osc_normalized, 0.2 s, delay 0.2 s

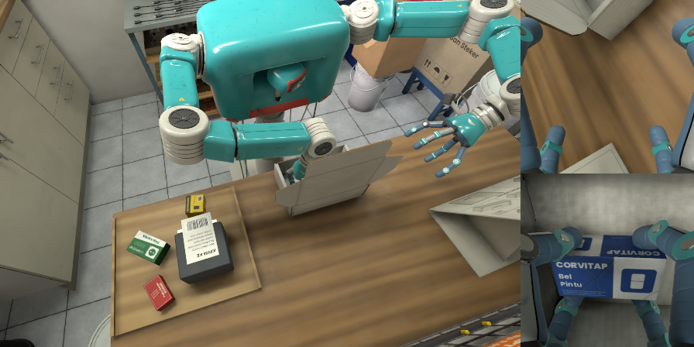R 426 -30 824, 5 -6 -100, 71 71 -1, 54, tips 0 -34 123, 34 0 122, 0 34 122, -34 0 123. L 484 263 950, -1 -74 -67, -100 0 2, 117, tips 0 65 123, 65 0 123, 0 -65 123, -65 0 123. Base. Camera 741 -234 1488, -51 12 -85, 29 96 -4

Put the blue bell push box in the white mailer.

[0.000, 0.000, 0.000, 0.000, 0.000, 0.000, -0.01, 0.000, -0.021, 0.001, 0.021, 0.000, 0.001, 0.000, 0.021, 0.001, -0.021, 0.000, 0.001, 0.000, 0.000, 0.000, 0.000, 0.000, 0.000, -0.87, 0.000, 0.000, 0.000, 0.000, 0.000, 0.000, 0.000, 0.000, 0.000, 0.000, 0.000, 0.000, 0.000, 0.000, 0.000]
